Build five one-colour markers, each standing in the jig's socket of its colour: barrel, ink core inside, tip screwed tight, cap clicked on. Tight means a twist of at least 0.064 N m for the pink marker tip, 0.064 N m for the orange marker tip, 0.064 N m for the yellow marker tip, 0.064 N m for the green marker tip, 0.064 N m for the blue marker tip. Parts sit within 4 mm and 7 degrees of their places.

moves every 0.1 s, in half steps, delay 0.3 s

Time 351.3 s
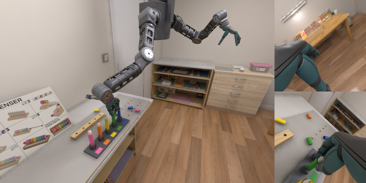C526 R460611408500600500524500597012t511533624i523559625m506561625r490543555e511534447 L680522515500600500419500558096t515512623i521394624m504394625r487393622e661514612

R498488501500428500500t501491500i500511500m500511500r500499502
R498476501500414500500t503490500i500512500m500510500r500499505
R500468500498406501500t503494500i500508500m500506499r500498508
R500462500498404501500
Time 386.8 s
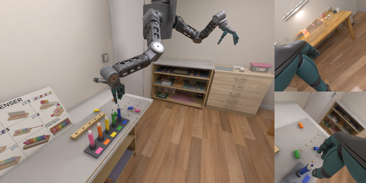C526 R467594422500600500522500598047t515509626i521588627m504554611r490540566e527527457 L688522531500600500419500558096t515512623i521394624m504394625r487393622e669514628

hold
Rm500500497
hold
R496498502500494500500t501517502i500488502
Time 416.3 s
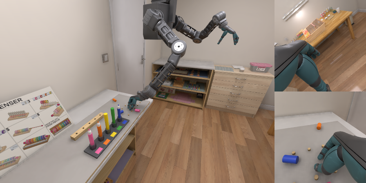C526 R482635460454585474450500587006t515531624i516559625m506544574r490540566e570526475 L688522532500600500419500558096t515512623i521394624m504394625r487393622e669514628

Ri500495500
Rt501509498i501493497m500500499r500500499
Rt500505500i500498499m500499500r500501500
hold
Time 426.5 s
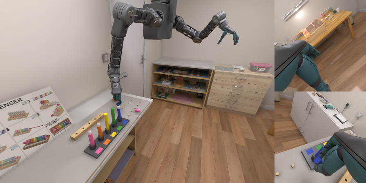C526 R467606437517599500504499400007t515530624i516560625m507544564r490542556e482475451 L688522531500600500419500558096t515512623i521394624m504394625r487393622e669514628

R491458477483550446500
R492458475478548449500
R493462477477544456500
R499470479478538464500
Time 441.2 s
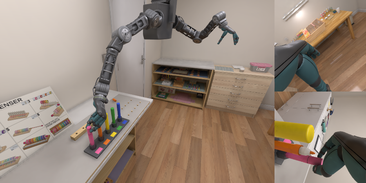C526 R441601367443556440574503432015t517525624i517566625m507544565r490542558e474501462 L688522531500600500419500558096t515512623i521394624m504394625r487393622e669514628

R482524527m500500502
R495536522m500500502r500500501
R504538518500498500500r500500501
R505544524i501499500m500500502
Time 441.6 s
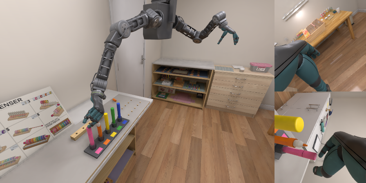C526 R437598371444556439575503434016t515525624i515568626m507543571r490540565e473498462 L688522532500600500419500558096t515512623i521394624m504394625r487393622e669514628

R504542527507500501500
Ri502495499
Ri502494499
Ri502493499
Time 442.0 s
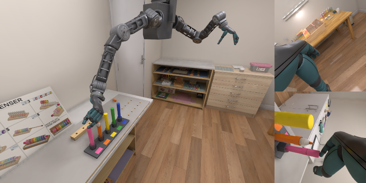C526 R436599371445553436576500435018t515525624i514572626m507543574r490540566e473502464 L687522531499600499419500558096t515512623i521394624m504394625r487393622e669514628

R503534525512500501500t500497501i502495500
R501502521508496498500
R502470519507492497500t500498500i503494500
R501450530514484491500
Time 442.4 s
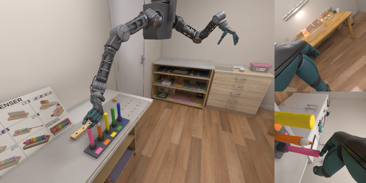C526 R436599371445553435576499435018t515525624i514573625m507543574r490540566e473502464 L687522531499600500419500558096t515512623i521394624m504394625r487393622e669514628

R504444545521476488500i501500500
R504456573530468484500i499503500
R508464591537462480500
R508468596541460480500i499502500
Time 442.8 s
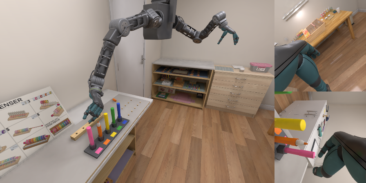C526 R437592378455561435582499443018t515523624i517568625m507543574r490540566e475488458 L688522531500600500419500558096t515512623i521394624m504394625r487393622e669514628

R510474595542460482500i499501500
R510482595544460486500
R510486595543458488500
R512490594545458492500
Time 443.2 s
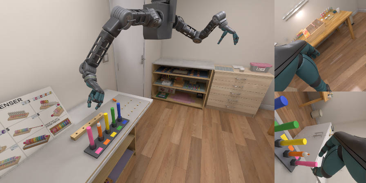C526 R440586397481582446594500467019t515523624i515571625m507543574r490540566e479480454 L688522531500600500419500558096t515512623i521394624m504394625r487393622e669514628

R514494595547458495500
R515496592546458498500
R515498592545458501500e506490495
R518504593544460503500e509486491
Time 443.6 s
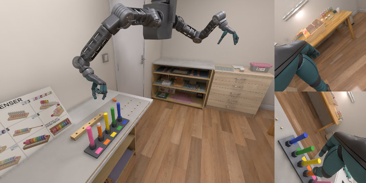C526 R443584417498596471600500495019t515523624i515571625m507543574r490540566e480478453 L688522532500600500419500558096t515512623i521394624m504394625r487393622e669514628

R521510594544460508500e514488491
R522522596543460511500e515492490
R522530596541462511500e514494493
R523544595537464513500e505502497
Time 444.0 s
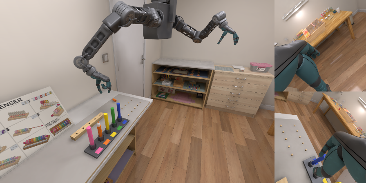C526 R447585437499600501597500523019t515523624i515571625m507543574r490540566e482476451 L688522532500600500419500558096t515512623i521394624m504394625r487393622e669514628

R523556593535466517500
R522570592530468517500
R520580588527472516500
R520584579522476514500
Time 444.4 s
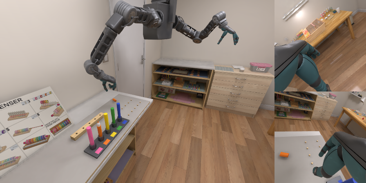C526 R450593458486596526589500547019t515523624i515571625m507543574r490540566e483476451 L688522531500600500419500558096t515512623i521394624m504394625r487393622e669514628

R517584567517480512500e461564539
R515576555513484509500e473564533
R514568542511486508500
R509552529507490505500
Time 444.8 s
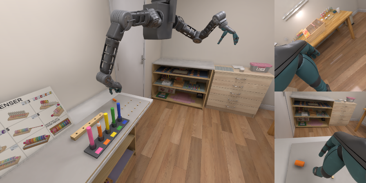C526 R453609475472588537579500561019t515523624i515571625m507543574r490540566e476486457 L688522532500600500419500558096t515512623i521394624m504394625r487393622e669514628

R500534513503494505500
R500520504501498502500
hold
R500500500
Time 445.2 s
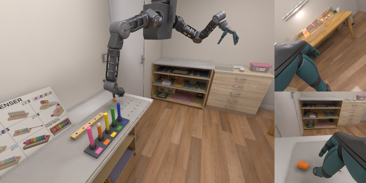C526 R454620481465585540575500566019t515523624i515571625m507543574r490540566e473497461 L688522532500600500419500558096t515512623i521394624m504394625r487393622e669514628

hold
R499500503
R492508511
R484516521
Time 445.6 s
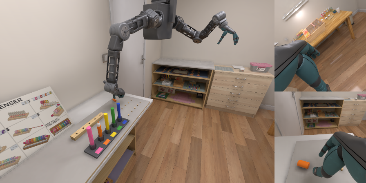C526 R454621481465585540575500566019t515523624i515571625m507543574r490540566e473498462 L688522531500600500419500558096t515512623i521394624m504394625r487393622e669514628

R474528534500502500500
R469536542
R472542540
R479542530
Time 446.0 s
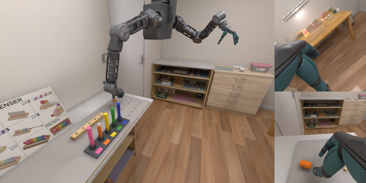C526 R452624485465585540575500566019t515523624i515571625m507543574r490540566e472501464 L688522531500600500419500558096t515512623i521394624m504394625r487393622e669514628

R489536514
R496528506
hold
hold
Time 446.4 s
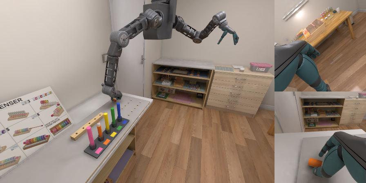C526 R447632492466585540575499566019t515523624i515571625m507543574r490540566e471511471 L688522532500600500419500558096t515512623i521394624m504394625r487393622e669514628

R497500499
R498500501500502500500
R500500500
hold
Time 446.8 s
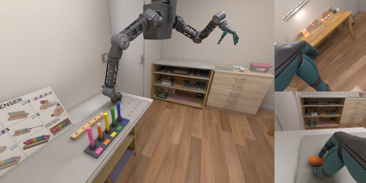C526 R447634492465585540575500566019t515523624i515571625m507543574r490540566e471513472 L688522531500600500419500558096t515512623i521394624m504394625r487393622e669514628

Rt500505500i500495500
hold
Ri500494500
Rt500504500i500494500
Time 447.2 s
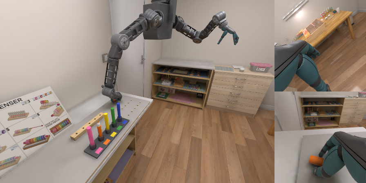C526 R447634492466585540576500565018t515524624i515570626m507543574r490540566e471513472 L688522531500600500419500558096t515512623i521394624m504394625r487393622e669514628

Rt500504500i501494500
Rt500504500i501494500
Rt500504499i501494498
Rt501516495i502483494m500500498r500500498
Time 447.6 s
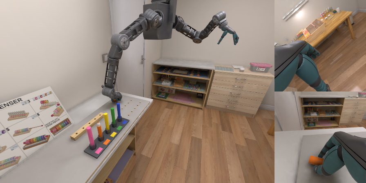C526 R447634492466585540576500565009t515529624i515563626m507543574r490540566e471513472 L688522531500600500419500558096t515512623i521394624m504394625r487393622e669514628

Rt503527489i505474488m500500497r500500497
Rt503531487i505472487m500500497
R500498500i506471486m500500497r500500497
R500484500m500500497r500500497
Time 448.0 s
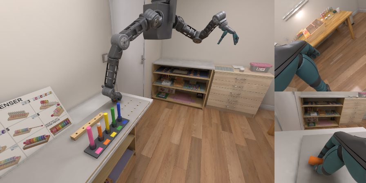C526 R447634492466585540576500565007t515530624i515560625m507543573r490540564e471513472 L688522532500600500419500558096t515512623i521394624m504394625r487393622e669514628

R498466496497500499500t504529488m500500497
R497446479493506495500m500500497r500500497
R496436464489512490500
R494436441479520484500m500500497r500501497
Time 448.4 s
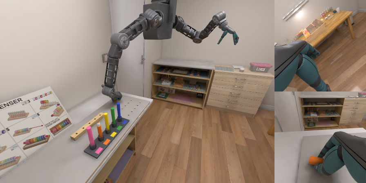C526 R447631492466585540576500565006t515531624i516560625m507543569r490540561e471509470 L688522532500600500419500558096t515512623i521394624m504394625r487393622e669514628

R495444425470528479500
R493454412465532477500m500500497r500501498
R494464410463532478500e504478489
R494468410462532481500
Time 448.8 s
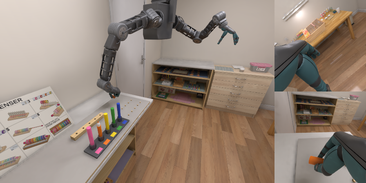C526 R447619480480593531584500555006t515531624i516560625m507544566r490541558e470495464 L688522531500600500419500558096t515512623i521394624m504394625r487393622e669514628

R496470409459532484500t505530488m500501499r500501499
R495468411458532487500
R497470410458532487500
R499470410457532489500
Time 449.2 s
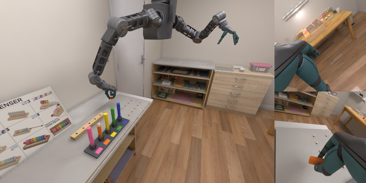C526 R446612461497600507594500535006t515531624i516560625m507544564r490542556e471490462 L688522531500600500419500558096t515512623i521394624m504394625r487393622e669514628

R499470410456532492500
R502470411457532494500
R502472411456532497500
R502472411458532500500
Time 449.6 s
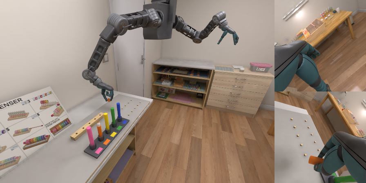C526 R446605441503597477599500513007t515531624i516560625m507545563r490543556e471487461 L688522532500600500419500558096t515512623i521394624m504394625r487393622e669514628

R502472408459532502500
R503472403460532504500
R503472403459530506500
R506470402462528509500
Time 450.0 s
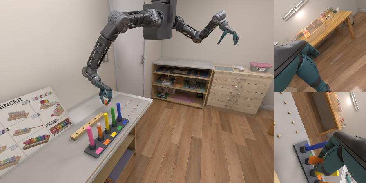C526 R447599421495586450600500491007t515531624i516560625m507545563r490543556e474484458 L688522532500600500419500558096t515512623i521394624m504394625r487393622e669514628

R505470400465528510500
R505474404469526510500
R502480412473522508500
R504490425477516509500
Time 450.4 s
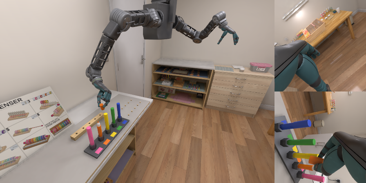C526 R447593400479569431596500471007t515531624i516560625m507545563r490543556e477482455 L688522531500600500419500558096t515512623i521394624m504394625r487393622e669514628

R503502441482514509500
R500514462489510505500
R500520478493506503500
R500516491
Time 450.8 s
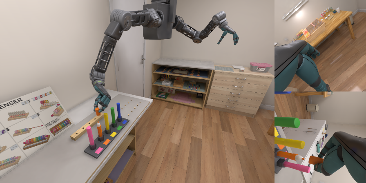C526 R447590384465556424591500458007t515531624i516560625m507545563r490543556e477484456 L688522531500600500419500558096t515512623i521394624m504394625r487393622e669514628

hold
hold
hold
hold
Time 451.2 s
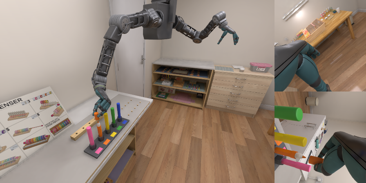C526 R447593381462553424590500456007t515531624i516560625m507545563r490543556e474488458 L688522532500600500419500558096t515512623i521394624m504394625r487393622e669514628

hold
hold
R503500501
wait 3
R501510497504500500500
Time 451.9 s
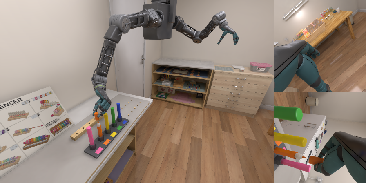C526 R447593381462553424590500456007t515531624i516560625m507545563r490543556e474488458 L688522532500600500419500558096t515512623i521394624m504394625r487393622e669514628

R501524497508500498500
R500536500508500498500
R501542502506500499500e493538517
R500540500e498542514
R504534498
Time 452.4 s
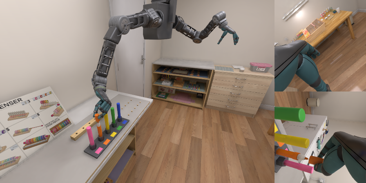C526 R447597381463556426590502456007t515531624i516560625m507545563r490543556e473491460 L688522531500600500419500558096t515512623i521394624m504394625r487393622e669514628

R500522500
Rt505530487i506472487
hold
hold
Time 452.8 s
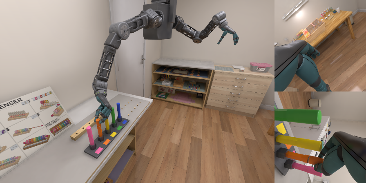C526 R447604381463557427590502456007t515531624i516560625m507545563r490543556e472498463 L688522532500600500419500558096t515512623i521394624m504394625r487393622e669514628

R499502503500502500500t504523491i504478491
R501502502500504500500t501508498i501492498
R501502502502506499500t500499500i500501500
R501500502t500497500i500503500
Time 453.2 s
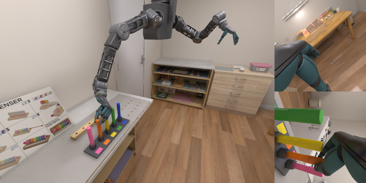C526 R447604381463557427590502456007t515531624i515561625m507545563r490543556e472498463 L688522531500600500419500558096t515512623i521394624m504394625r487393622e669514628

R499490503t501495500i500505500
R497476504t501495500i500506500m500500502r500498504
R489460505t500497500m499499507r500499505
R481460511498498501500m499498508r500499505
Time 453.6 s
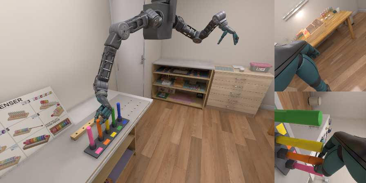C526 R447603381461557428588502453012t515527624i515564625m507545563r490543556e473497462 L688522532500600500419500558096t515512623i521394624m504394625r487393622e669514628

R476488518498496501500m499499507r500499506
R478520524500496500500t500501500m500500505r500499505
R487534524m500500502
R495530518501498502500m500501502r500500502
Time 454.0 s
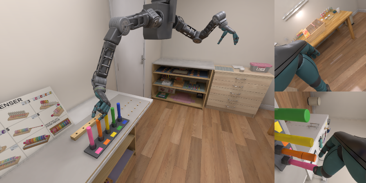C526 R444597383462557427589502455016t515524624i515569626m506543571r490541562e473491459 L688522531500600500419500558096t515512623i521394624m504394625r487393622e669514628

R500528518i501496500
R499526521
Ri502493499
Ri502491499
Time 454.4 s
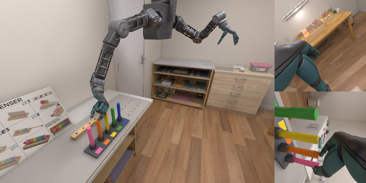C526 R443599385463555425590500457018t515525624i514573626m506543574r490540566e472495462 L688522531499600500419500558096t515512623i521394624m504394625r487393622e669514628

Ri503490499
hold
Ri503490499
hold
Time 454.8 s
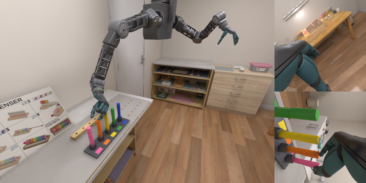C526 R443599385464555424590500457017t515525624i514572626m506543574r490540566e472495462 L688522531499600500419500558096t515512623i521394624m504394625r487393622e669514628

R500522518t500492500i503499499
R501510520510502502500t500480500i503514500
R501494521512500501500t500469500i503530500
R508468525516500497500t500470499i505537497
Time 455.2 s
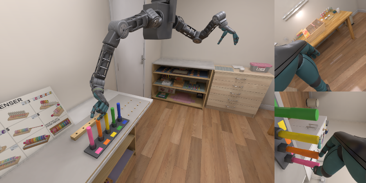C526 R443599385464555424590500457018t515524624i514571626m506543574r490540566e472495462 L688522531499600500419500558096t515512623i521394624m504394625r487393622e669514628

R516442528519500493500i506531493
R522424536526500490500i500509497
R525424548530500488500i497498501e569406454
R524432551532500487500i496494503
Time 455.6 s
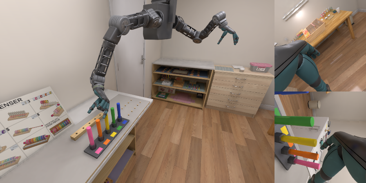C526 R444593390465562430590501456072t515490624i519609623m506544574r490540566e476484456 L688522532500600500419500558096t515512623i521394624m504394625r487393622e669514628

R522442547529502486500
R520456541525500488500
R517466532522500490500
R511476523516500492500
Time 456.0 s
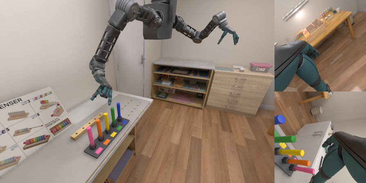C526 R449580401471578445590502456072t515488623i515606624m506544574r490540566e489467448 L688522531500600500419500558096t515512623i521394624m504394625r487393622e669514628

R510482515511500495500
R504492509
hold
hold
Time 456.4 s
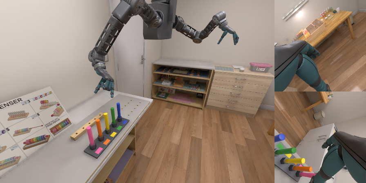C526 R452575406476586455590503456071t515488623i515604624m506544574r490540566e495462446 L688522531500600500419500558096t515512623i521394624m504394625r487393622e669514628

hold
hold
hold
hold
